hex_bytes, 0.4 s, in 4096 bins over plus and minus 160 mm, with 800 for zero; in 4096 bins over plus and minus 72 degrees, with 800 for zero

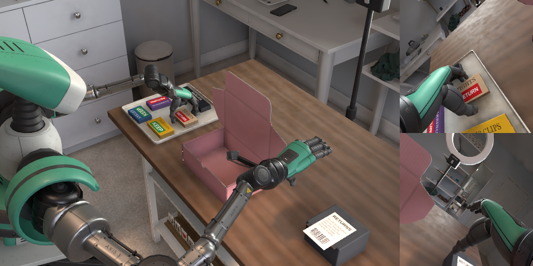R 244 825 946, 50 76 41, 58 -65 49, 96, tips 15 -12 123, 21 106 124, 4 106 125, -13 107 122, -28 104 102. L -90 1023 1455, 0 100 -1, -84 0 -55, 75, tips 15 -2 124, 24 -92 126, 6 -91 125, -10 -40 66, -21 -39 60. Base. Camera 1042, -2 60 80, 100 3 0

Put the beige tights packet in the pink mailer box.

80080080080080080000080080080080080080080080080080080080080080080080080080080080080057B8017B38018008478008038597FF800800800800800800800800800
